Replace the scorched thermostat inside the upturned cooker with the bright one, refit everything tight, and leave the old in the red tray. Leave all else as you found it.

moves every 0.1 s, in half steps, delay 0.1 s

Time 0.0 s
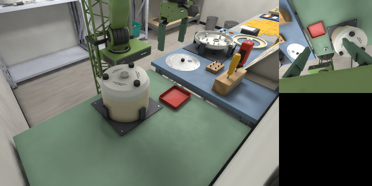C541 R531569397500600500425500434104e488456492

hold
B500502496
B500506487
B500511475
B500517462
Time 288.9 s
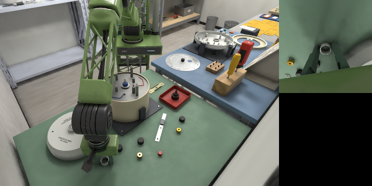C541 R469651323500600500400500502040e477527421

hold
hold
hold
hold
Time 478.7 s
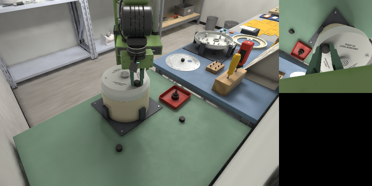C541 R498605380500600500401500489024e494471471

R500500500500526500500
R500500500500526500500
R500500500500528500500
R500500500500528500500
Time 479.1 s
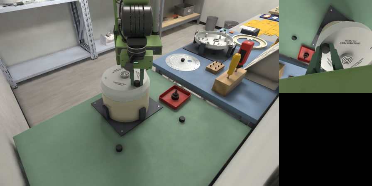C541 R498605380500600500400500509024e494471471

R500500500500526500500
R500500500500526500500
R500500500500526500500
R500500500500526500500
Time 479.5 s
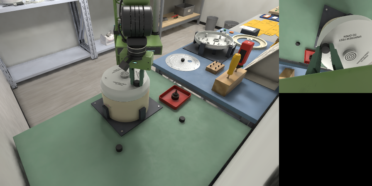C541 R498605380500600500404500529024e494471471

R500500500500528500500
R500500500500528500500
R500500500500534500500
R500500500500552500500
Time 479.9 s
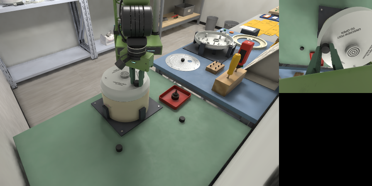C541 R498605380500600500412500548024e494471471

R500500500500570500500
R500500500500578500500
R500500500500580500500
R500500500500574500500
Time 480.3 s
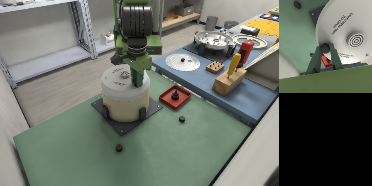C541 R498605380500600500445500583024e494471471

R500500500500486500500
hold
hold
hold
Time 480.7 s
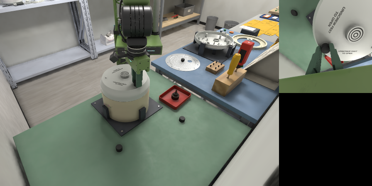C541 R498605380500600500454500589024e494471471

hold
R500500500500522500500
R500500500500546500500
R500500500500556500500
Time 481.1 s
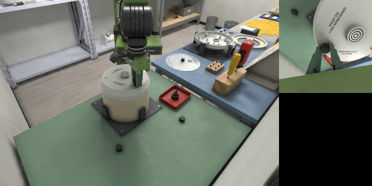C541 R498605380500600500458500591024e494471471

R500500500500558500500
R500500500500558500500
R500500500500558500500
R500500500500560500500
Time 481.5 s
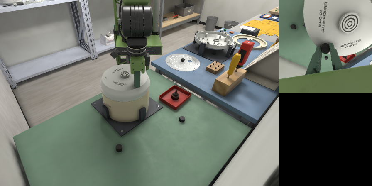C541 R498605380500600500498500600024e494471471

R500500500500560500500
R500500500500560500500
R500500500500556500500
R500500500500534500500
